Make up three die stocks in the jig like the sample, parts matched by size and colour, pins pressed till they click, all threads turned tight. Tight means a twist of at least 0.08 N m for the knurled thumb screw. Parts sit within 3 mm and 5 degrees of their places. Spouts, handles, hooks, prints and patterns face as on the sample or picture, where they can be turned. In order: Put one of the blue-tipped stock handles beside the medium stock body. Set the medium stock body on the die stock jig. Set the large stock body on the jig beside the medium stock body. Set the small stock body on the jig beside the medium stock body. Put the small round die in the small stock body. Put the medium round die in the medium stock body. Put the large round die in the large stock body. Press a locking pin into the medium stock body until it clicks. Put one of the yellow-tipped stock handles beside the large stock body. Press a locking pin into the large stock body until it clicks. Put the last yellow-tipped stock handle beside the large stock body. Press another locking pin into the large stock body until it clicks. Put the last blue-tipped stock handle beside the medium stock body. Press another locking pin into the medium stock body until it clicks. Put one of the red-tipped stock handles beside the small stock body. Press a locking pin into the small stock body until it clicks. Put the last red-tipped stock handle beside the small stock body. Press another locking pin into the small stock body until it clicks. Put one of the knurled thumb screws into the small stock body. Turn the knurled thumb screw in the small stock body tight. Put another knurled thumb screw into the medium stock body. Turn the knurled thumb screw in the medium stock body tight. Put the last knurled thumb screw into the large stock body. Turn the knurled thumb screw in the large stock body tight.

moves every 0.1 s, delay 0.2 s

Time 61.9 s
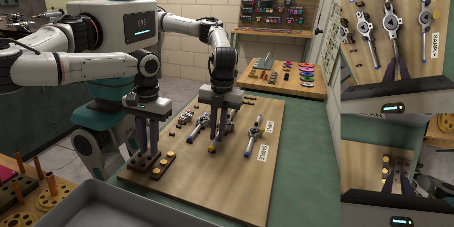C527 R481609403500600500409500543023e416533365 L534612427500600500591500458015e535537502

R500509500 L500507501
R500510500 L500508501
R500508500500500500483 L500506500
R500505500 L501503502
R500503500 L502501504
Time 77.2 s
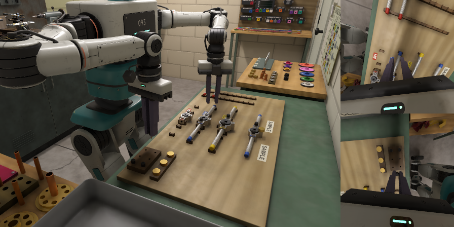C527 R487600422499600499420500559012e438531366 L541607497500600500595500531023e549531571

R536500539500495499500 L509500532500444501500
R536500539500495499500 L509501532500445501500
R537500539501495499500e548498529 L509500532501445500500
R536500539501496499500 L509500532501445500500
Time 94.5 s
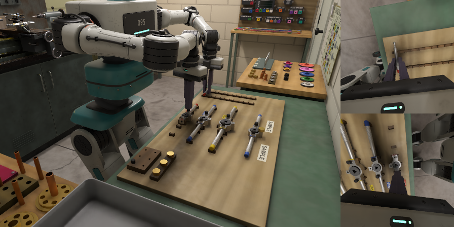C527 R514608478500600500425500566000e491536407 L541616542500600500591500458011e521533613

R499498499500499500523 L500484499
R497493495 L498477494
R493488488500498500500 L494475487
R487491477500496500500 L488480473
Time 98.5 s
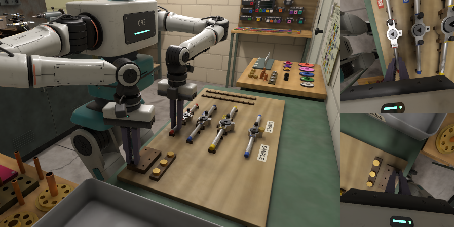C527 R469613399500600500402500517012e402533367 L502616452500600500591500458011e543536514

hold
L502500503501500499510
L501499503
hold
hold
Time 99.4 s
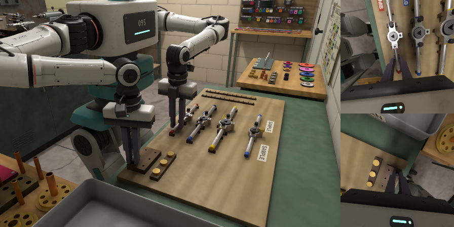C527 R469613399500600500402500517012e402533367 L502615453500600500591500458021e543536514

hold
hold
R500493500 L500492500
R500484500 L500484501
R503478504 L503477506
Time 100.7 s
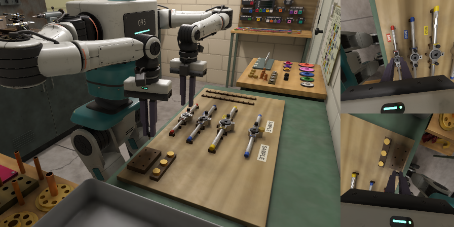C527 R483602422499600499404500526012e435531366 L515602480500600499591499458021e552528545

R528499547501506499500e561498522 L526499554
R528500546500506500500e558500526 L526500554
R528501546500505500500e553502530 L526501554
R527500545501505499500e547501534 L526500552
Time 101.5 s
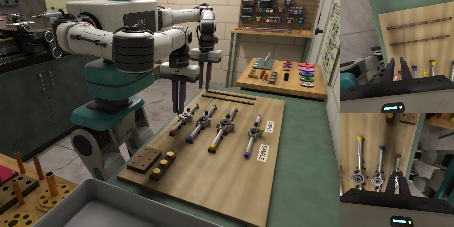C527 R505602461499600499409500541012e480531391 L535603525500600500591500458021e534529600

R504506506 L504506507
R501505501 L501504502
R500503500 L501503500500500500500
R500501500
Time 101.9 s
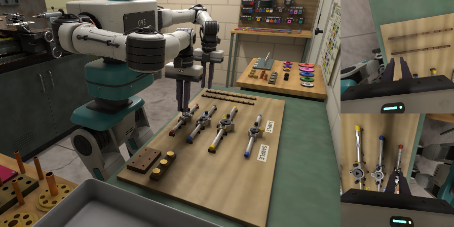C527 R508604465500600500409500542012e483533394 L538605530500600500591500458021e531530604

L500500500
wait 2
R500502500
R501505501500502500500
R500508501500508500500
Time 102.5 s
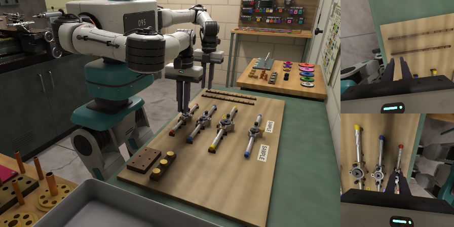C527 R508605465500600500409500542012e483533394 L538605530500600500591500458021e531530604

R500508500500514500500
R500506500500518500500
R500506500500518500500
R500506500500511500500
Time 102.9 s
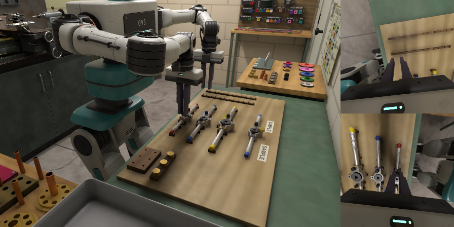C527 R508607465500600500416500555012e483535394 L538605530500600500591500458021e531530604

R500504500
hold
hold
R500502500500500500510
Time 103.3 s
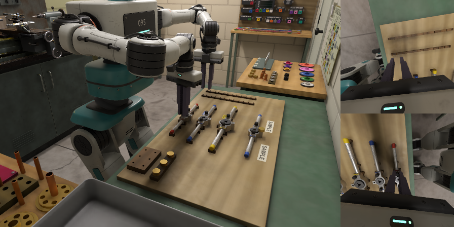C527 R508608465500600500425500566012e483535395 L538605530500600500591500458021e531530604

R500501500500500500507
hold
hold
hold
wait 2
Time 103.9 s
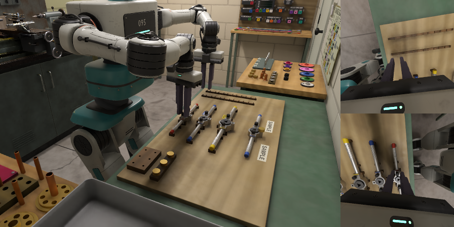C527 R508608465500600500425500566019e483535395 L538605530500600500591500458021e531530604

hold
R500494500
R500489500
R500489500
R500493500500500500481
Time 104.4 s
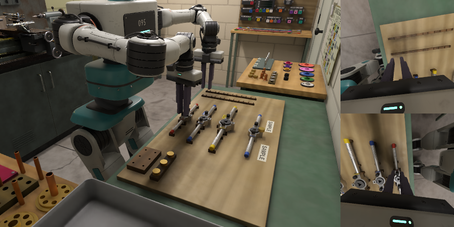C527 R508606465500600500425500566019e483534394 L538605530500600500591500458021e531530604

R500498500
R500501500
hold
hold
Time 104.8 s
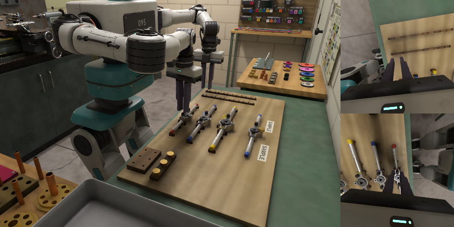C527 R508604465500600500425500566002e483533394 L538605530500600500591500458021e531530604

hold
R500503500
R500506500
R500508500
R500509500
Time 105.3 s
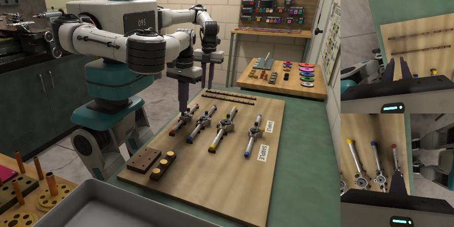C527 R508605465500600500425500566000e483534394 L538605530500600500591500458021e531530604

R500511499
R500514499
R500515499
R500514499
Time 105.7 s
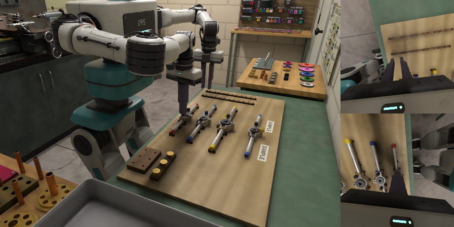C527 R508607465501600500425500566000e483535394 L538605530500600500591500458021e531530604

hold
hold
R500505499
R500499499500499501533
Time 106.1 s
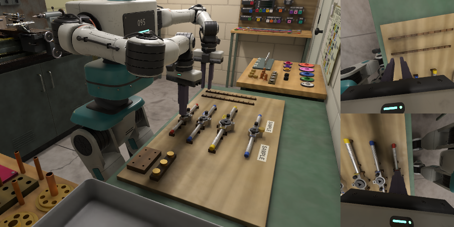C527 R508608465501600500424500566000e483535394 L538605530500600500591500458021e531530604

R499493494500495500500
R497488486500489500500
R494491473500479500500
R492497461500469500500
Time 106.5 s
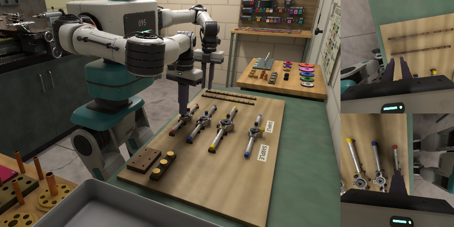C527 R507605462500600500419500559017e481534392 L538605530500600500591500458021e531530604

R489500451500461500500
R488500445500456500500
R487500443500454500500e450494469
R487500443499453501500e449495473
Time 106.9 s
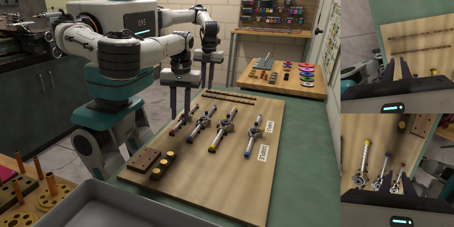C527 R503604442501600501400500508033e464532377 L538605530500600500591500458021e531530604

R488501444499454501500e451497479
R489502447499456500500e454498485
R490506457499464500500
R493510468499473500500
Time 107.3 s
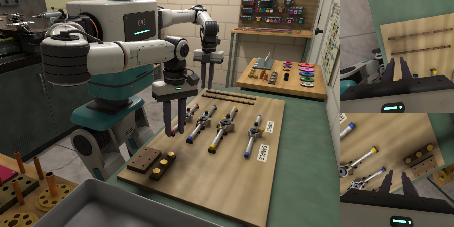C527 R498604418500600501417501444033e442531367 L538605530500600500591500458021e531530604

R496511481499484501500
R498510492499493501500
R500507498
R501504500
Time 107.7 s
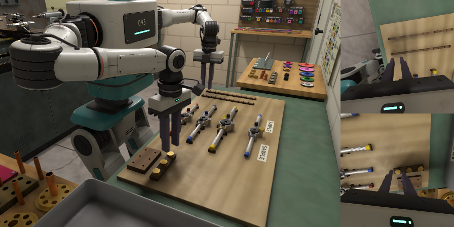C527 R496609408500600500436500424033e435532366 L538605530500600500591500458021e531530604

R500502500500500500500
hold
hold
hold
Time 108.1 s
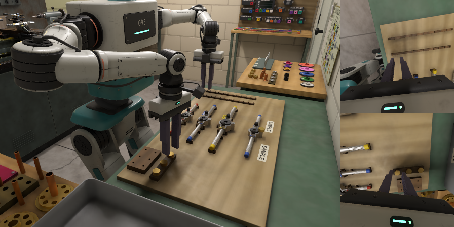C527 R496610408500600500436500423033e435533366 L538605530500600500591500458021e531530604

R500505501
R500509501
R500509500
R500507499500500500479
R500505500
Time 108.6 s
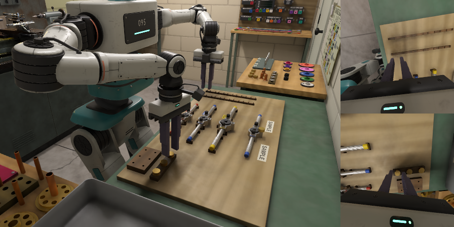C527 R496613408500600500436500423033e436534366 L538605530500600500591500458021e531530604

R500503500
hold
R500501500
hold
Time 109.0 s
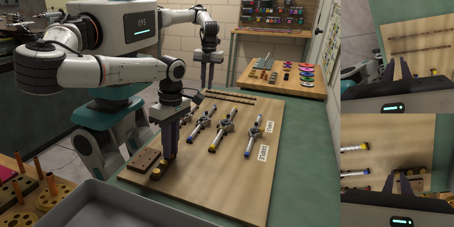C527 R496614408500600500436500423021e436534366 L538605530500600500591500458021e531530604

hold
R500493500
R500485501500499500500
R502477506500495500500
R505474514500489500500
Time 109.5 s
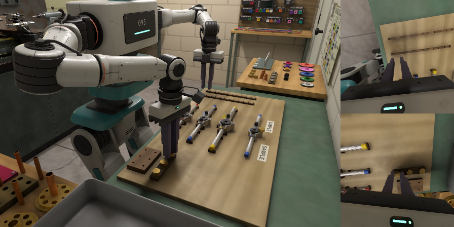C527 R496610409500600500437500422021e435533366 L538605530500600500591500458021e531530604

R510478528500479500500
R514484541500469500500e538491510
R517491552500461500500e549491516
R519497558500456500500
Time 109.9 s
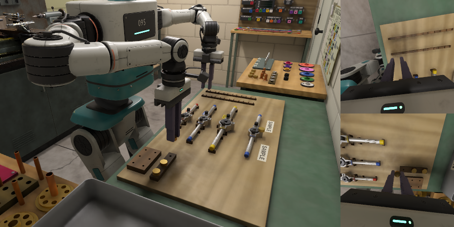C527 R501601423500600499469499405021e446530368 L538606530500600500591500458021e531530604

R520500561501454500500
R520500561501453500500
R520500560501454500500
R519502557501457500500
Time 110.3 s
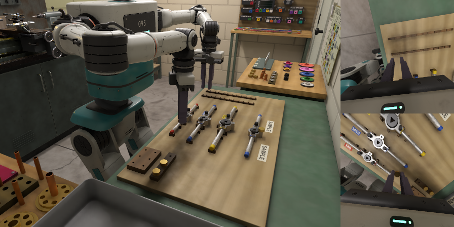C527 R508601446499600499530500405021e470529382 L538605530500600500591500458021e531531604

R516505548501464499500
R512508536501472499500
R507510521501483499500
R503509510500492499500
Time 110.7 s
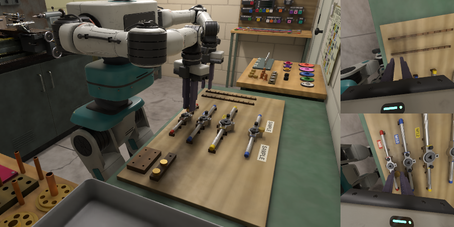C527 R514603467499600500576500435021e486531398 L538605530500600500591500458021e531531604

R501507503500497499500
hold
R500502500
hold
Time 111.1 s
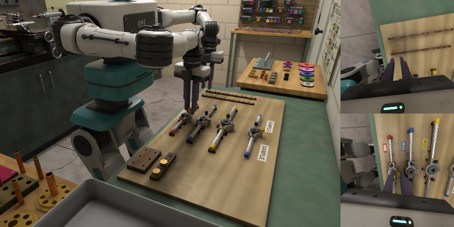C527 R515606470500600500581500441021e487532400 L538605530500600500591500458021e531531604

R500500500
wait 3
R500502500
R501504499
R501505499
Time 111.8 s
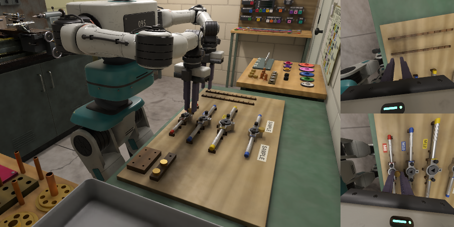C527 R515606470500600500580500440021e487532400 L538605530500600500591500458021e531531604

R500506500
R500505500
R500504500
hold
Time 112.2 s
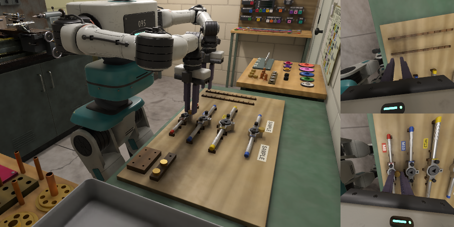C527 R515608470500600500580500440021e487534400 L538605530500600500591500458021e531531604

hold
R500501500500517500500
R500501500500536500500
R500501500500548500500
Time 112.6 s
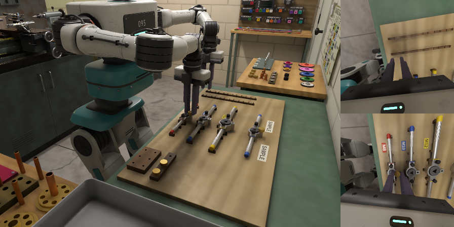C527 R515609470500600500569500427021e487534400 L538605530500600500591500458021e531531604

R500501500500553500500
R500501500500555500500
R500501500500556500500
R500501500500556500500e499499498
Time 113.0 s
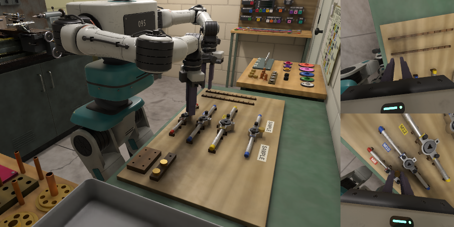C527 R515609470500600500497500400021e487535401 L538605530500600500591500458021e531531604

R500501500500556500500
R500501500500556500500
R500501500500556500500
R500501500500556500500
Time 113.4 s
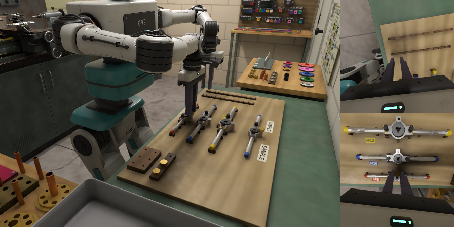C527 R515609470500600500431500428021e487535401 L538605530500600500591500458021e531530604

R500501500500556500500
R500501499500556500500
R500501499500556500500
R500501500500556500500
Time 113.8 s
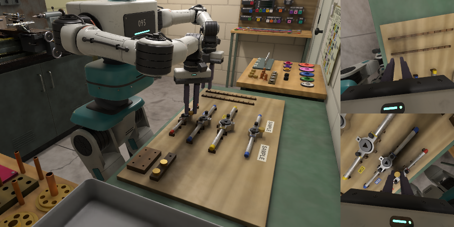C527 R515609470500600500400500504021e487537400 L538605530500600500591500458021e531530604

R500501500499556500500
R500501500499556500500
R500501500500556500500
R500501500500556499500
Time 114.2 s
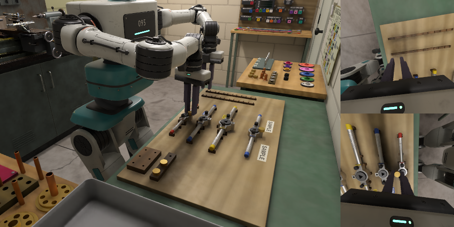C527 R516609470499600500445500583021e487539401 L538605530500600500591500458021e531530604

R499501500500555499500
R499501500500555500500
R499501500500556501500
R500501500500556500500
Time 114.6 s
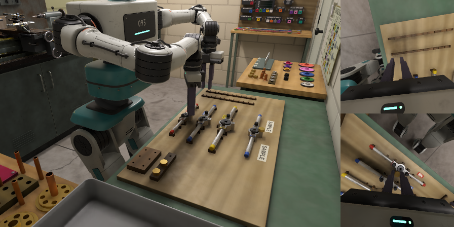C527 R516609470500600500515500599021e486541400 L538605530500600500591500458021e531530604

R500501500500556500500
R500501500500556500500
R500501501500555500500
R500501501500550500500
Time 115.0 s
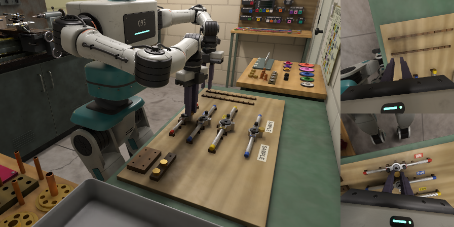C527 R515609470500600500584500555021e486544400 L538605530500600500591500458021e531530604

R500501501500542500510
R500501501500528500506
R500501501501515500500
R500501500501506500500
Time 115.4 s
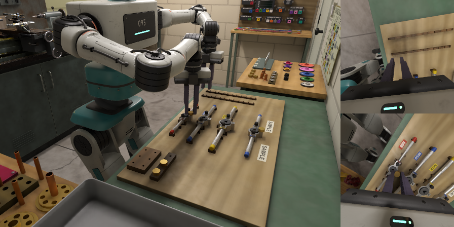C527 R515609470500600499600500496021e486547401 L538605530500600500591500458021e531530604

R500500500500502500500
hold
hold
hold
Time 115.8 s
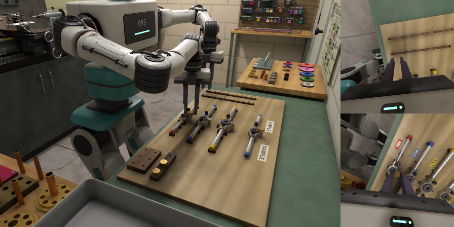C527 R515609470500600500600500490027e485547401 L538605530500600500591500458021e531530604

hold
R500500500500481500500
R500500500500461500500
R500500499500449500500
R500500500500444500500
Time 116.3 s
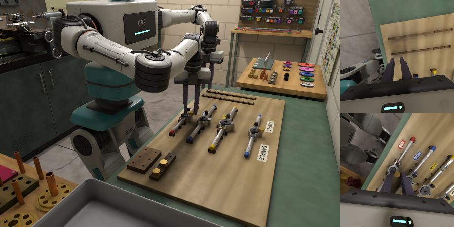C527 R515609470500600500598500519027e486546401 L538605530500600500591500458021e531530604

R500500500500441500500
R500500500500440500500
R500499500500440500500
R500499500500441500500
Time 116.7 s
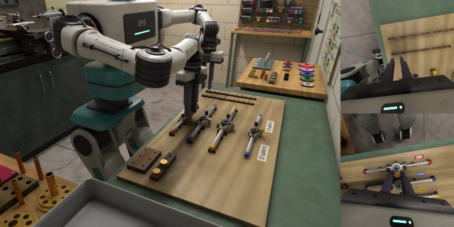C527 R515609470500600500549500587027e486543401 L538605530500600500591500458021e531530604

R500500500500441500500
R500500500500440500500
R500500500500440500500
R500500500500440501500
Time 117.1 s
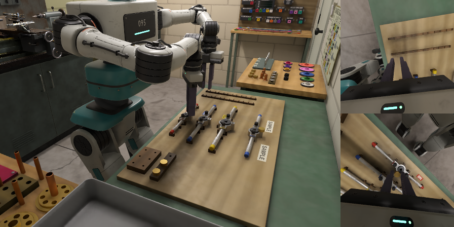C527 R515609470500600500452500588027e486540400 L538605530500600500591500458021e531530604

R500500500500440501500
R500500500500441500500
R500500500501441500500
R500500500500440500500
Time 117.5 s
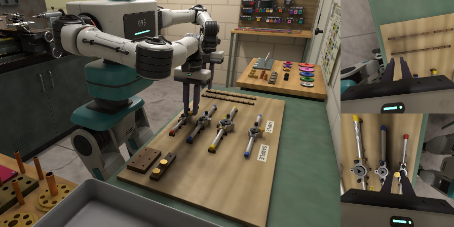C527 R515609470500600500404500528027e487538400 L538605530500600500591500458021e531530604

R500500500500440500500
R500500500500440500500
R500500500500440500500
R500500500500440500500
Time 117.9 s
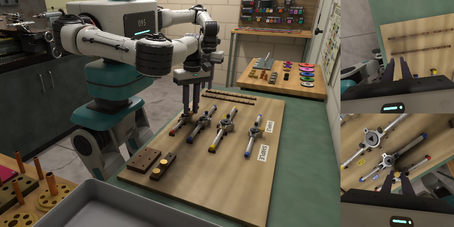C527 R515609470500600500425500434027e487536400 L538605530500600500591500458021e531530604

R500500500500441500500
R500500500500442500500
R500500500500446500500
R500500500500454500474
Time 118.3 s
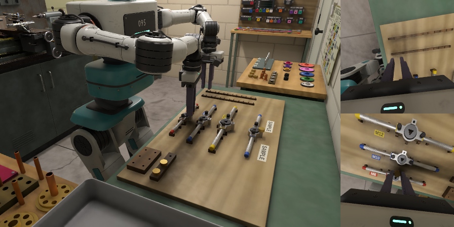C527 R515609470500600500503500400027e487535400 L538605530500600500591500458021e531530604

R500500500499470500500
R500500500499484500500
hold
hold
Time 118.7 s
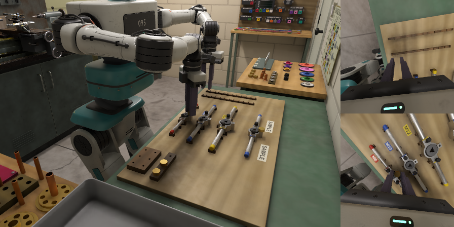C527 R515609470500600500541500409021e487534401 L538605530500600500591500458021e531530604

R500500500500500500500
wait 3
R500500500500519500500
R500500500500539500500
R500500500500550500500
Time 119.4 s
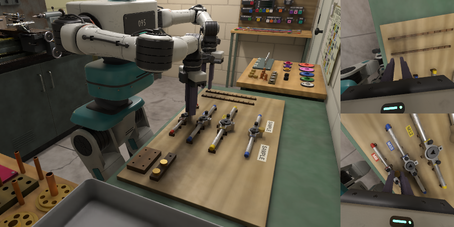C527 R515609470500600500532500405020e487534401 L538605530500600500591500458021e531530604

R500500500500556500500
R500500500500559500500
R500500500500560500500
R500500500500560500500
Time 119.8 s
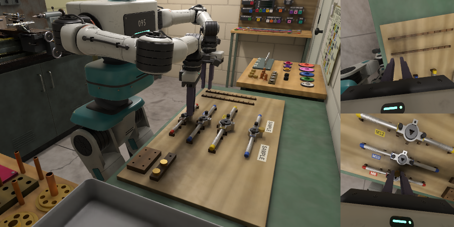C527 R515609470500600500443500418020e487536401 L538605530500600500591500458021e531530604

R500500500500560500500
R500500500500560500500
R500500500500559500500
R500500500500559499500
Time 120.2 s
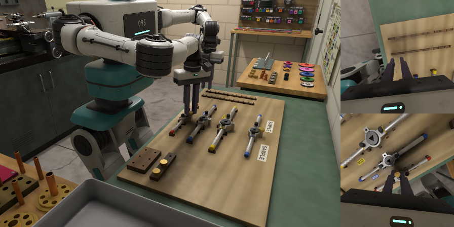C527 R515609470500600500400500493020e487538400 L538605530500600500591500458021e531530604

R500500500500560499500e499502499
R500500500500560500500
R500500500500560500500
R500500500500560500500
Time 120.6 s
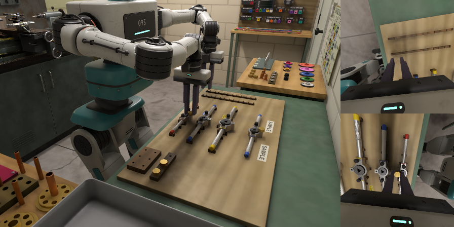C527 R515609470500600500433500574020e486539400 L538605530500600500591500458021e531530604

R500500500500560500500
R500500500500559500500
R500500500500559500500
R500500500500560500500
